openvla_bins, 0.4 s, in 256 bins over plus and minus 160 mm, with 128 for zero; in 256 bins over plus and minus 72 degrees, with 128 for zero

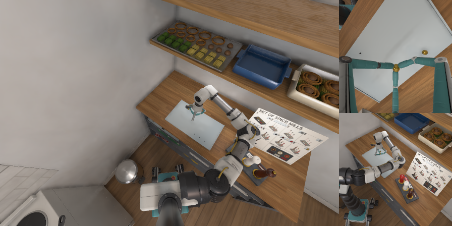R 211 29 1055, 1 48 88, 40 -81 43, 12, tips 0 -11 166, 12 7 167, -11 6 167. Base. Camera 1009, 0 -48 -87

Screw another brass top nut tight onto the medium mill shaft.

131 129 126 128 128 129 0 128 128 128 128 128 128 128 128 128 128 128 128
